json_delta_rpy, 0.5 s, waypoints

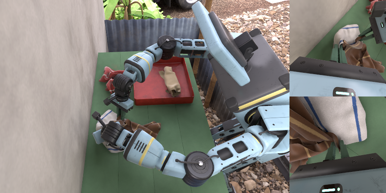R 660 -20 16, 12 15 -98, 74 -67 -1, 16. L 728 133 105, 30 -57 -76, -89 -47 0, 2. Base. Camera 583 736 974, -4 -68 -73, -100 6 0

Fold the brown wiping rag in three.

{"right": {"position": {"x": 7.0, "y": -6.7, "z": -2.0}, "rotation": {"roll": -0.2, "pitch": -0.4, "yaw": -0.1}, "grip": 0.36}, "left": {"position": {"x": 0.2, "y": 0.0, "z": -0.1}, "grip": 0.03}, "base": {"forward": -0.1, "left": 0.0, "turn_left": 0.0}}
